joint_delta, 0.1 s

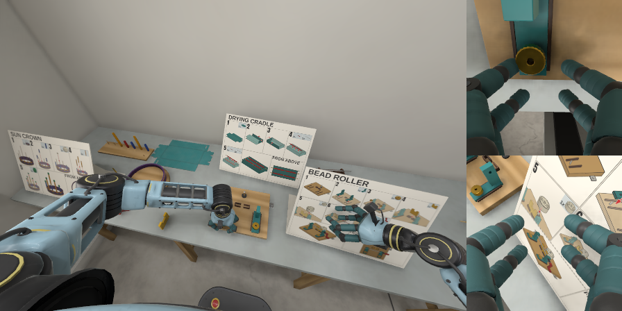R joints -30 54 11 118 -95 47 -138, 417 -271 183, 48 57 -67, 76 -65 0, 38, tips 18 -27 131, 19 27 131, -19 27 131, -19 -27 131. L joints 52 34 -94 99 -126 72 -18, 370 106 41, 0 1 -100, 0 -100 -1, 39, tips 18 24 131, 19 -31 132, -19 -24 131, -19 24 131. Torso joints 812. Base. Camera 127 15 732, 66 14 -73, 21 -98 0

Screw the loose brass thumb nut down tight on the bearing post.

R502500499498502501498499t500500500i500500500m500500500r500500500 L510473509453517495470493t500501500i500508499m500500500r500500500 B500500500
